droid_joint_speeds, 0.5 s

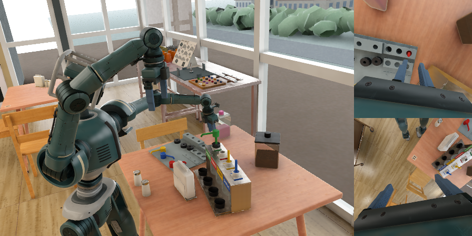R joints 154 7 -125 52 -27 115 -141, 406 -94 1466, 0 0 -100, 0 100 0, 110. L joints 75 82 -82 66 85 -74 -146, 419 661 1000, 12 14 -98, 75 -66 0, 29. Torso joints 481. Base. Camera 788 -996 1804, -31 87 -38, 95 30 -8

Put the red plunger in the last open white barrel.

[0.00, 0.00, 0.00, 0.01, 0.00, 0.00, 0.00, 0.00, -0.14, -0.11, -0.24, -0.23, 0.20, 0.34, -0.09, 0.73, 0.001, 0.000, 0.000, 0.000]
